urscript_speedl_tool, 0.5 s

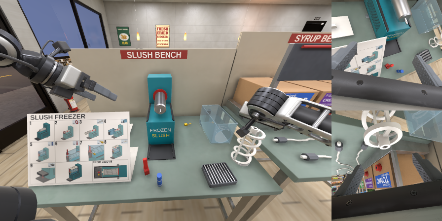R 368 254 359, 56 65 52, -68 0 74, 96. L -216 143 345, 45 70 56, 87 -19 -46, 110. Base. Head 27 30. Camera 505, 0 49 87, 100 0 0

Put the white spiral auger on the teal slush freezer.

speedl(in_tool([0.039, 0.001, 0.082, -0.01, 0.00, -0.01]), a=5) # right
rq_move(32) # right
speedl(in_tool([0.000, 0.000, 0.000, 0.00, 0.00, 0.00]), a=5) # left
rq_move(0) # left
set_base([0.000, 0.000, 0.000])
set_head([0.00, 0.00])
